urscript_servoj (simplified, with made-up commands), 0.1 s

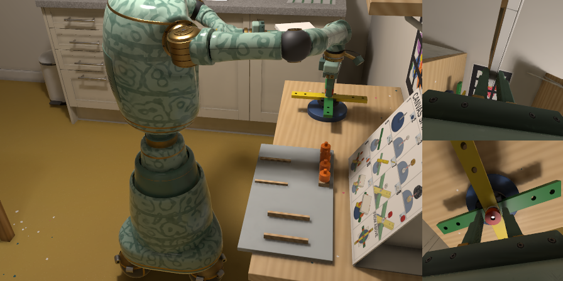R joints 105 37 -109 78 -108 91 -128, 572 -249 91, 0 1 -100, -64 -77 0, 37. L joints 68 42 -90 125 -9 -75 -156, 539 73 175, 94 -35 -3, 3 0 100, 15. Torso joints 310. Base. Camera -225 -1453 870, 23 79 -57, 95 -31 -5
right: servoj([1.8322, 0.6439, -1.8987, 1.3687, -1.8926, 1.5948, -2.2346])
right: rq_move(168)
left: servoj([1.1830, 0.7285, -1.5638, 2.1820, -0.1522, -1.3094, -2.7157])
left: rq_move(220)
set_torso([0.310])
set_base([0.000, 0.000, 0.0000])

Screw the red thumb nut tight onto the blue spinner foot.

right: servoj([1.8324, 0.6412, -1.8985, 1.3642, -1.8925, 1.5975, -2.2332])
right: rq_move(201)
left: servoj([1.1827, 0.7286, -1.5643, 2.1811, -0.1557, -1.3089, -2.7153])
left: rq_move(238)
set_base([0.000, 0.000, 0.0002])
